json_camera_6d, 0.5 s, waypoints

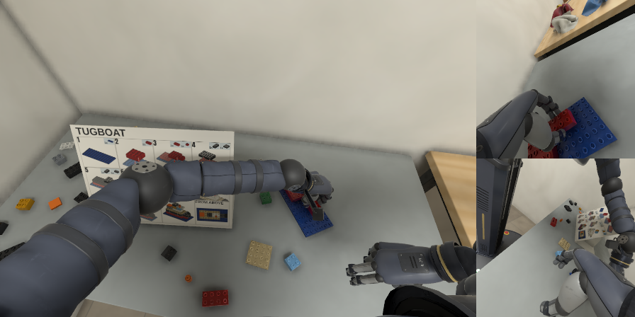R 301 269 492, 0 61 79, -99 -11 9, 75, tips 15 1 124, 24 92 125, 6 91 125, -10 40 66, -21 39 59. L 231 135 688, 4 60 80, -93 30 -19, 26, tips 15 -25 124, 23 -66 125, 6 -66 125, -10 -43 56, -22 -42 51. Base. Camera 666, 0 -61 -79
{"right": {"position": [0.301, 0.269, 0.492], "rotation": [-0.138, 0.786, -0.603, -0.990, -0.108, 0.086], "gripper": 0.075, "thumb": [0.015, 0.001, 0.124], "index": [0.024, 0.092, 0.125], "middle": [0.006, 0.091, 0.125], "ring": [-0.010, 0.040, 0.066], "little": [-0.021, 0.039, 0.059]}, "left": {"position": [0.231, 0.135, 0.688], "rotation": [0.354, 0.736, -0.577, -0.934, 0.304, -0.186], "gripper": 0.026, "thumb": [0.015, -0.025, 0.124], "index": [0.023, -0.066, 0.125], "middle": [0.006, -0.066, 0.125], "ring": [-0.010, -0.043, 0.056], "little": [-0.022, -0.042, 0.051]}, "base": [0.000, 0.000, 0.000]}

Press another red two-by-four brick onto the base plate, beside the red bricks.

{"right": {"position": [0.300, 0.269, 0.492], "rotation": [-0.138, 0.786, -0.603, -0.990, -0.108, 0.086], "gripper": 0.075, "thumb": [0.015, 0.002, 0.124], "index": [0.024, 0.091, 0.125], "middle": [0.006, 0.091, 0.125], "ring": [-0.010, 0.040, 0.066], "little": [-0.021, 0.039, 0.058]}, "left": {"position": [0.230, 0.136, 0.694], "rotation": [0.362, 0.738, -0.569, -0.931, 0.312, -0.188], "gripper": 0.011, "thumb": [0.017, -0.054, 0.113], "index": [0.021, -0.051, 0.120], "middle": [0.005, -0.051, 0.120], "ring": [-0.011, -0.042, 0.056], "little": [-0.021, -0.041, 0.051]}, "base": [0.000, 0.000, 0.000]}
